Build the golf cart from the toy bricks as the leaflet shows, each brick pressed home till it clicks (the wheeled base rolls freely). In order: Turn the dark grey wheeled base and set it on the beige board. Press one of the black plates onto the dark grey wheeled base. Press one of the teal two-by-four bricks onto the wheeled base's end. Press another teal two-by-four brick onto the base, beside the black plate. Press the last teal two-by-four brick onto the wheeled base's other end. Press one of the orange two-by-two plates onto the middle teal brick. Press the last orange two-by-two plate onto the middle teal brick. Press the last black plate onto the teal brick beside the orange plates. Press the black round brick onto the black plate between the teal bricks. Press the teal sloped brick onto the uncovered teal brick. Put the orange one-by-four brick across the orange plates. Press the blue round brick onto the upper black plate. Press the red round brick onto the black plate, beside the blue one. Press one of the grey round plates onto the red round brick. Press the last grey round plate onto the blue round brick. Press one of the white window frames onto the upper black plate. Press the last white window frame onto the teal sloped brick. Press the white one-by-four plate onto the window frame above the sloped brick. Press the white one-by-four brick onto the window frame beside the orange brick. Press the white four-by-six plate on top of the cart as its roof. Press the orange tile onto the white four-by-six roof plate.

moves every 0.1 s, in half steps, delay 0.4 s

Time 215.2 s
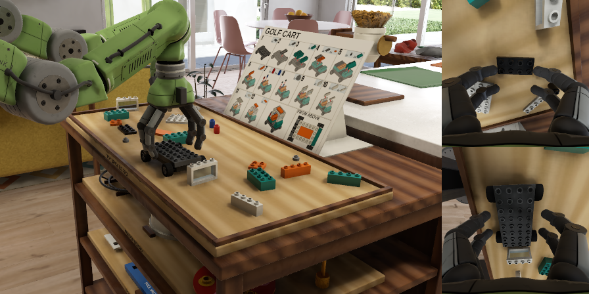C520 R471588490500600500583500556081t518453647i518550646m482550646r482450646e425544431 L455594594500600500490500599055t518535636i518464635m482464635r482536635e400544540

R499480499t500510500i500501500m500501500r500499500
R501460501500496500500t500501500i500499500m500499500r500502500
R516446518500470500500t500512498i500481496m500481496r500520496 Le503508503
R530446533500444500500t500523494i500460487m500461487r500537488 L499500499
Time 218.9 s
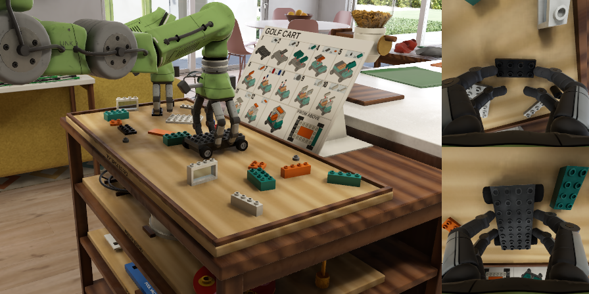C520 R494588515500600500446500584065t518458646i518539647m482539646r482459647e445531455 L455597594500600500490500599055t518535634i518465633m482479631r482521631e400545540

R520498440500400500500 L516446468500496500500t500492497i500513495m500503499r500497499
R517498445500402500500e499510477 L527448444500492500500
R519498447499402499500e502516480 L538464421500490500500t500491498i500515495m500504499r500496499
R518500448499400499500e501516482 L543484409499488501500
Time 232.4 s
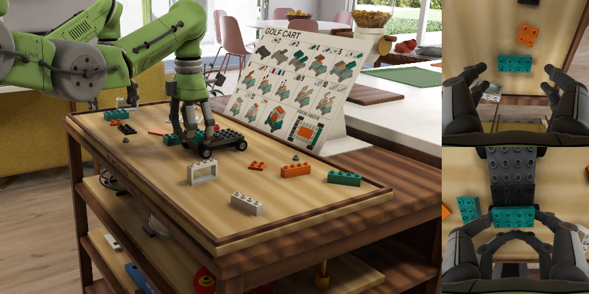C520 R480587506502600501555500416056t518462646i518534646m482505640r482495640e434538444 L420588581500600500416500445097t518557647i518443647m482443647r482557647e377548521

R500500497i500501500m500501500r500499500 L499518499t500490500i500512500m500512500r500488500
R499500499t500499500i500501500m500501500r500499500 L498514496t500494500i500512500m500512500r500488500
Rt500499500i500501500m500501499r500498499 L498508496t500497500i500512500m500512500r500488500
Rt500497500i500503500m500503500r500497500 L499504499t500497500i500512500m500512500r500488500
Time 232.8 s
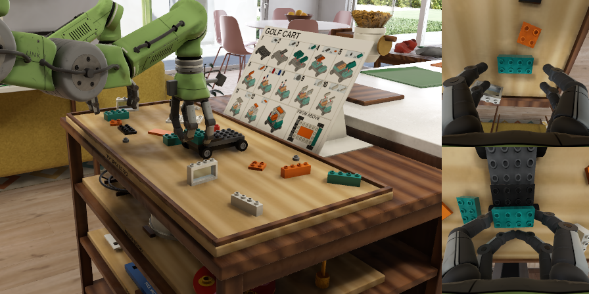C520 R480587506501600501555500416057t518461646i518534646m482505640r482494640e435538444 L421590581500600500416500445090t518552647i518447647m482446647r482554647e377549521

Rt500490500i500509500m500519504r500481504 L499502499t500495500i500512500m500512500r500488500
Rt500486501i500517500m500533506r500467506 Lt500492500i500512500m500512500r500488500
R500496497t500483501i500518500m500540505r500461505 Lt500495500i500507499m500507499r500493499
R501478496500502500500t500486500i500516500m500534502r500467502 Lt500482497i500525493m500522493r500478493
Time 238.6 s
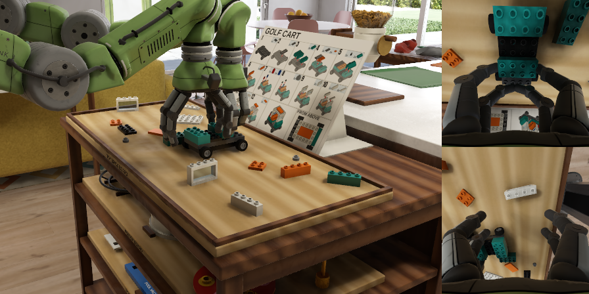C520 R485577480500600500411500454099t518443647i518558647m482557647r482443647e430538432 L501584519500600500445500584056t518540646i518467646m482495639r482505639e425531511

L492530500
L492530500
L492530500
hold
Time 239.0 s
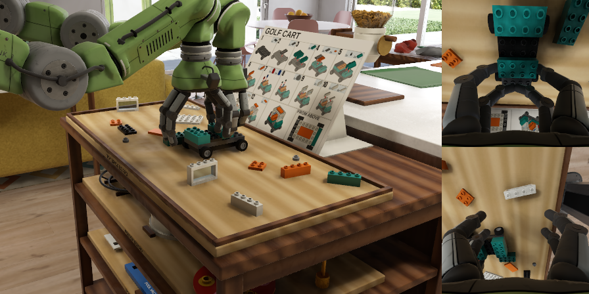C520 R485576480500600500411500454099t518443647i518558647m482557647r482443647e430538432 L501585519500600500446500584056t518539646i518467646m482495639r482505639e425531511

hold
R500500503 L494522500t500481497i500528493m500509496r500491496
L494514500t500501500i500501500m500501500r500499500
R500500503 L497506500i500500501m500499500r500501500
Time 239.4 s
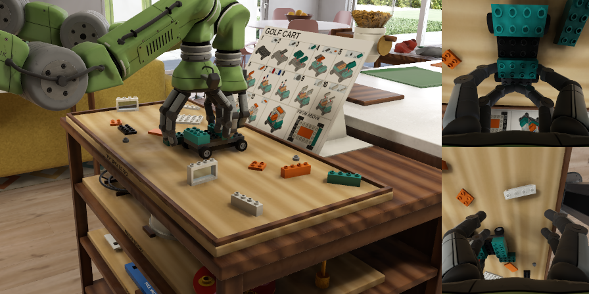C520 R485576480500600500411500454099t518443647i518558647m482557647r482443647e430538432 L501586519500600500446500584056t518539646i518467646m482495639r482505639e425531511

L500500500t500502500i500499500m500499500r500501500
L500492500t500502500i500499500m500498499r500502499
Lt500502500i500499500m500498500r500502500
Lt500508500i500493500m500483504r500517504
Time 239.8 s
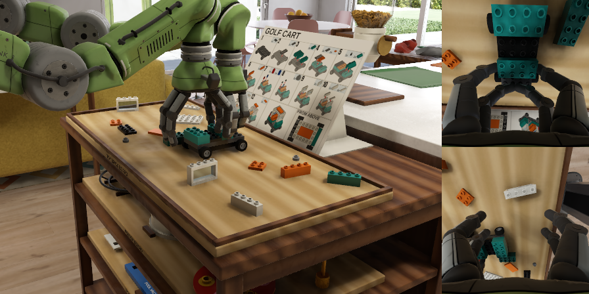C520 R485577480500600500411500454099t518443647i518558647m482557647r482443647e430538432 L501586519499600499446500584059t518540646i518465646m482494640r482506640e425531511

Lt500510500i500490500m500471506r500529506
R499500501 Lt500507500i500492500m500469506r500532506
R499500501 L499496501t500501500i500496500m500477503r500523503
L496476502t500497500m500487501r500513501
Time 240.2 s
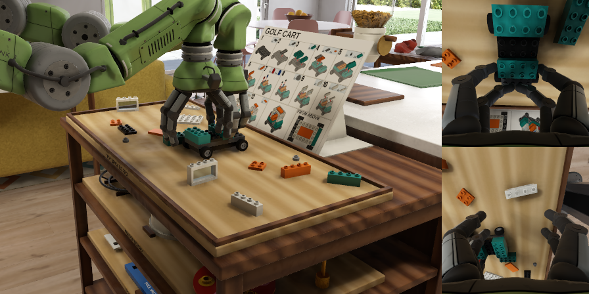C520 R485577481500600500411500454099t518443647i518558647m482557647r482443647e430538432 L501586519500600500446500584066t518544646i518462647m482489640r482510640e425531510

R496498502 L486456506t500496500
R492498514e502490507 L459452524500504500500t500496500m500497500r500503500e497494503
R486498533 L430462544500508500500t500496500
R478498556 L412478555500510500500
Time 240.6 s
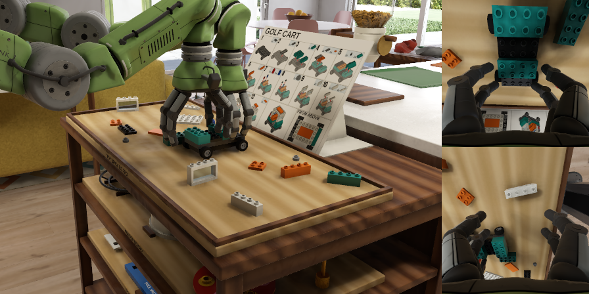C520 R485577481500600500411500454099t518443647i518558647m482557647r482443647e430538432 L501584519500600500446500584079t518550646i518455647m482458646r482541646e425531511

R472502575 L404494561500510500500r500501500
R471504588 L404500561500512503500
R469506591 L404504561500514503500
R469504591 L405504559500514503500
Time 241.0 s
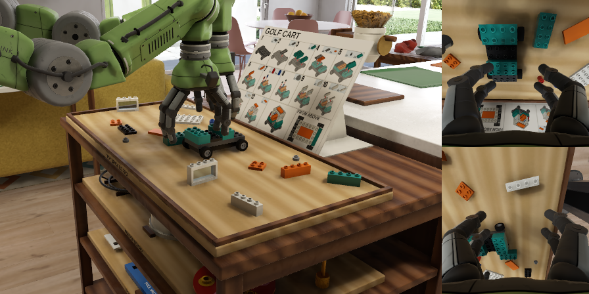C520 R484577485500600500411500454099t518443647i518558647m482557647r482443647e431537433 L491576525501600500449501586075t518546646i518455647m482456646r482544646e419532512

R470504589 L405502559500514503500
R468506588 L405502559502514504500
R468510588 L402502559502514504500
R472520580 L403502558500514503500
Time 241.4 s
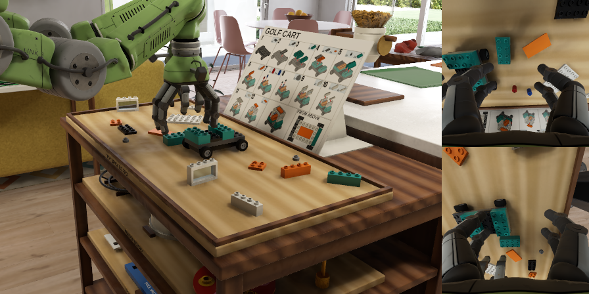C520 R478578504500600499411499454099t518443647i518558647m482557647r482443647e434537443 L472576538502600500457501590074t518545646i518455647m482456646r482545646e403536515

R476530568 L405502559500512503500
R485536540 L406504558500510503500
R494536516 L413508553501508501500
R499524501 L434516537501506501500
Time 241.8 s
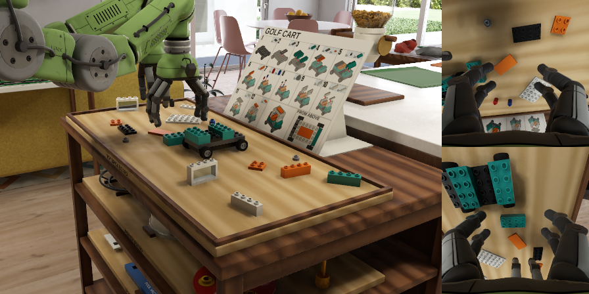C520 R471580523500600499411499454099t518443647i518558647m482557647r482443647e436537456 L452576551501600500466500594074t518545646i518455647m482456646r482545646e388537516

L457522523
L481518509500502503500
L493508502
R500500497 L499500499
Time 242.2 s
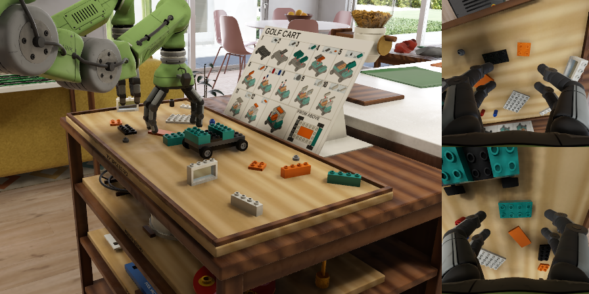C520 R469588531500600499411499454099t518443647i518558647m482557647r482443647e437539463 L433578563501600500472501596074t518545646i518455647m482456646r482545646e378537515

hold
hold
hold
L500498494
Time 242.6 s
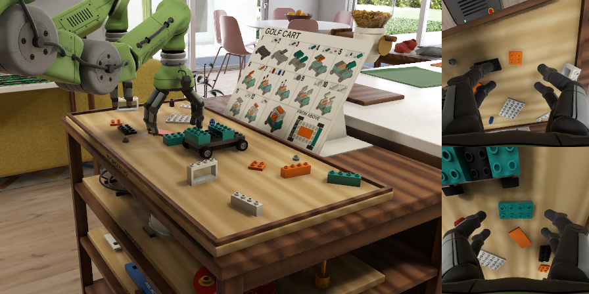C520 R469588531500600500411500454099t518443647i518558647m482557647r482443647e437540462 L430580565500600499474501596074t518545646i518455647m482456646r482545646e375538514

R501498496
hold
hold
hold
Lt500502501i500499500m500498501r500502501
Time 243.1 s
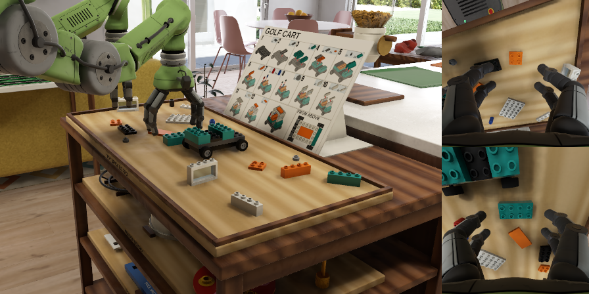C520 R469588531500600500411500454099t518443647i518558647m482557647r482443647e437540462 L429580565500600500474500596074t518545646i518455647m482456646r482545646e375538514

Lt500509502i500491501m500491502r500509502
Lt500517503i500481502m500481502r500519502
Lt500521501i500475500m500475500r500524500
Lt500518499i500479498m500479498r500521498
Lt500513498i500488498
Lt500508498
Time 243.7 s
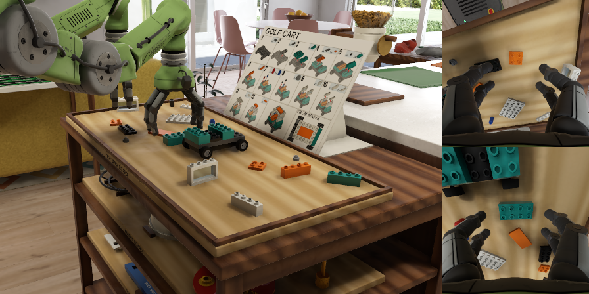C520 R469588531500600500411500454099t518443647i518558647m482557647r482443647e437540462 L430580565500600500474500596084t518550648i518451648m482450648r482550648e375538514

hold
Lt500500499
R497504497500502500500t500505500i500495500m500495500r500505500 L498488496t500491500i500506500m500506500r500494500
R496512499t500511500i500489500m500490500r500511500 L498468496t500487500i500512500m500511500r500488500
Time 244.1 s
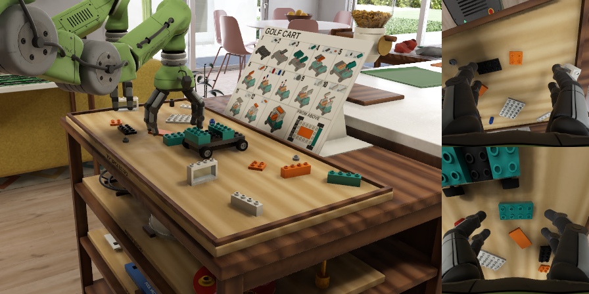C520 R469588531500600500411500454099t518443647i518558647m482557647r482443647e437540462 L430580565500600500474500596126t519574647i518426647m482427647r482573647e375538514

R497516500t500511500i500489500m500489500r500512500 L500466497t500488500i500511500m500512500r500488500
R499516499t500508500i500489500m500489500r500512500 L501484499t500491500i500511500m500511500r500489500
R499514499t500505500i500488500m500489500r500512500 L500522497t500494500i500511500m500511500r500489500
R499512499t500504500i500488500m500488500r500512500 L500560497t500496500i500511500m500511500r500488500
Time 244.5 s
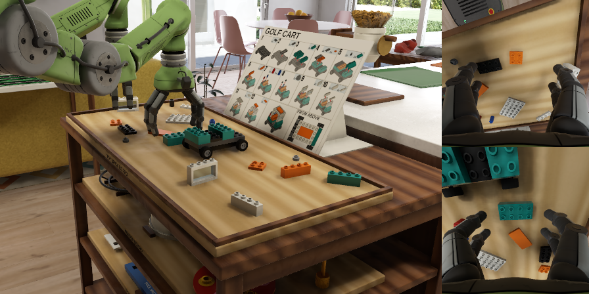C520 R469589531500600500411500454090t518447647i518553647m482553647r482447647e436541462 L429578565500600500474500596119t519567647i518432647m482432647r482568647e375537514

R499508499t500505500i500488500m500488500r500512500 L499574499t500496500i500511500m500511500r500489500
R500504497t500507500i500488500m500488500r500512500 L499562499t500494500i500511499m500511498r500488498
Rt500510500i500492500m500488500r500511500 L499538499t500492500i500511495m500512494r500488493
Rt500511498i500484496m500485496r500514496 L498516496t500492500i500512490m500512489r500488488
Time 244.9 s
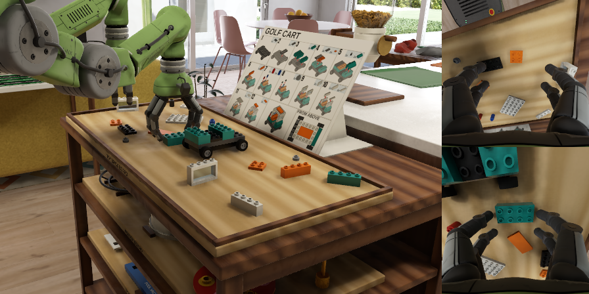C520 R469592531500600500411500454069t518456647i518541647m482541647r482460647e436542462 L430579565500600499474500596098t519557647i518444647m482444647r482556647e376537514

Rt500523495i500466489m500472489r500528489 Lt500491498i500513485m500512486r500489486
Rt500533490i500453479m500463481r500537481 Lt500491494i500504493m500504493r500496493
R500490497m500472485r500528485 Lt500491491i500503493m500503494r500497495
R500470497t500538488i500450477m500481491r500519491 Lt500491489i500501497
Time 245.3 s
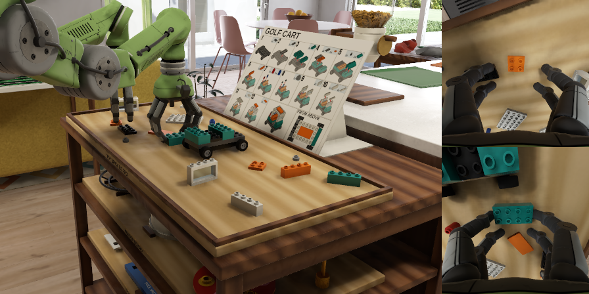C520 R469593531500600500411500454059t518460647i518535647m482527647r482473647e436542462 L430591565500600499474501596076t518550647i518458644m482459643r482540643e375544514

R508448497500510500500 Lt500496494
R524432495500528500500 L499498499t500497495m500501499
R543434491500550500500 Lt500498496
R563450487500572500500 Lt500496497i500501500
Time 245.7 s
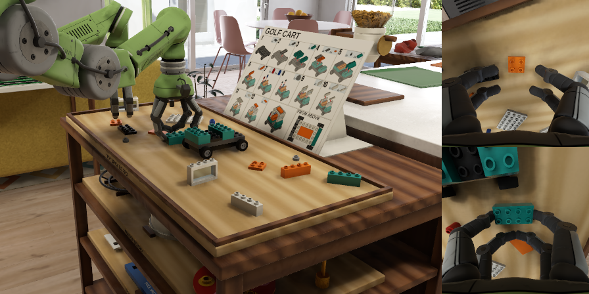C520 R469592531500600500411500454057t518461646i518534647m482505638r482495638e436542462 L429591565500600500474500596056t518538640i518467633m482467632r482532632e374544513

R573470486499588501500 Lt500497500i500505498m500505498r500495498
R576482485500592500500 Lt500500501i500501500m500500499r500500499
R576488485499592499500m500481489r500519489 Lt500500498i500499500m500499500r500501500
R577488484499592499500
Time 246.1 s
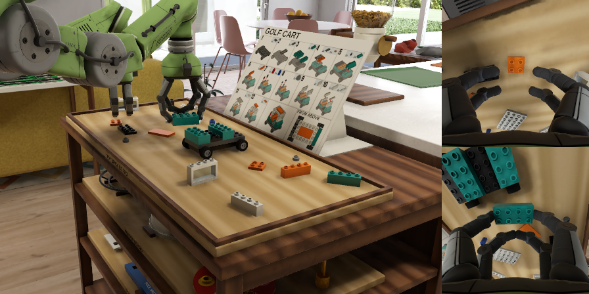C520 R475579530500600500402500480056t518461646i518534647m482505640r482495640e439537463 L429591565500600500474500596049t518534633i518468631m482468631r482531631e374544513

R577490484500588500500
R577496484501578499500
R563506485501556499500
R538516491501530499500
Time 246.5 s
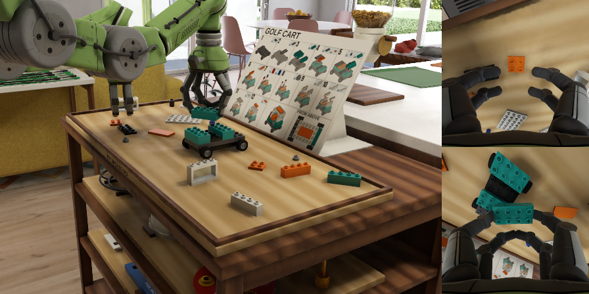C520 R494576527500600499415500553056t518461646i518534647m482505640r482495640e450534467 L430591565500600500474500596047t518532631i518469631m482469630r482531630e374544513

R515516495
R503508497500502497500
hold
R497498497
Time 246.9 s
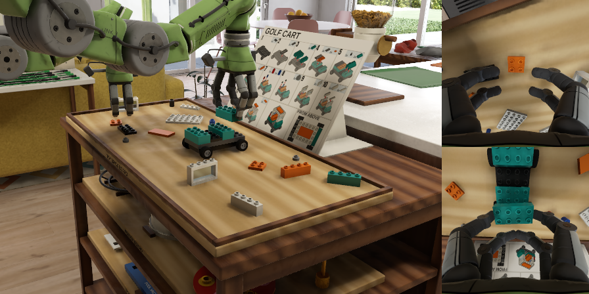C520 R507576525499600500443500582056t518461646i518534647m482505640r482495640e457532468 L430591565500600500474500596047t518532630i518468631m482468630r482532630e374544513

hold
hold
hold
hold
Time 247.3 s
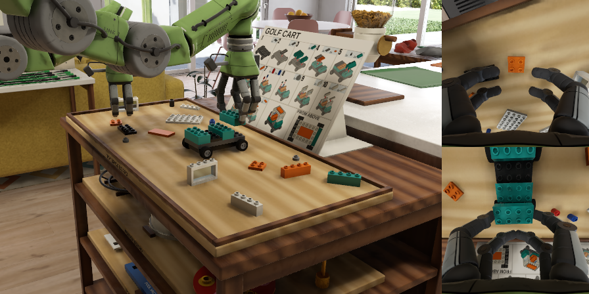C520 R508578524500600499445501584056t518461646i518534647m482505640r482495640e458533468 L429591565500600500474500596047t518532630i518468631m482468630r482532631e374544513

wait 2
R500500500501502501500
R503502503
R503506503
R500510500
R497512497
R497510497
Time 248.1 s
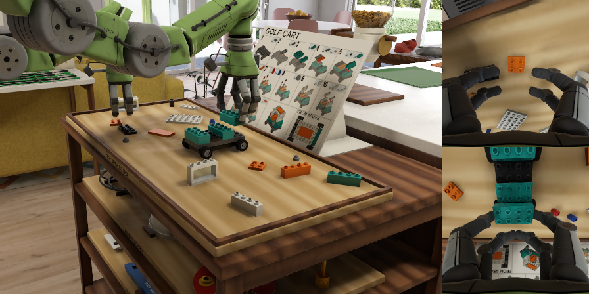C520 R508578525500600500446500584056t518461646i518534647m482505640r482495640e458533468 L429591565500600500474500596047t518532630i518468631m482468630r482532631e374544513

R497516497
R498518496
R497516494
R500508494
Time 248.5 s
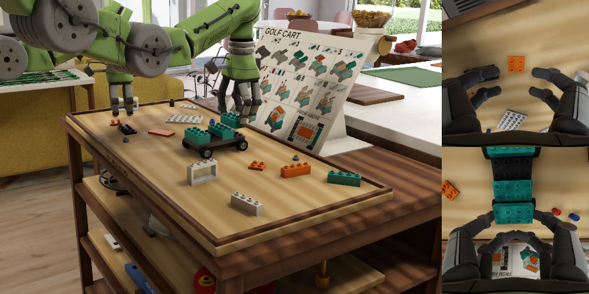C520 R508581525500600500446500584056t518461646i518534647m482505640r482495640e458533468 L430591565500600500474500596047t518532630i518468631m482468630r482532631e374544513

R497504497
R496502502
R496502499
R497504497
